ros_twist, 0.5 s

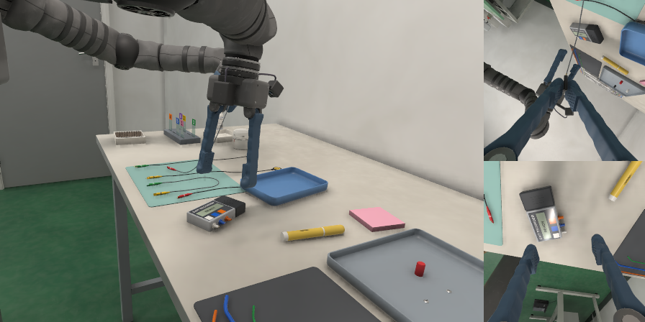R 502 -49 111, -12 -11 -99, 67 -75 0, 85. L 538 195 194, -25 -91 -34, 89 -7 -45, 4. Camera 411 -622 320, 19 93 -31, 98 -19 5

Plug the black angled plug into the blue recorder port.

right_twist: {linear: {x: 0.029, y: 0.109, z: -0.056}, angular: {x: -0.02, y: 0.02, z: 0.00}}
right_gripper: {position: 0.085}
left_twist: {linear: {x: 0.004, y: 0.000, z: 0.002}, angular: {x: -0.28, y: 0.10, z: 0.60}}
left_gripper: {position: 0.000}
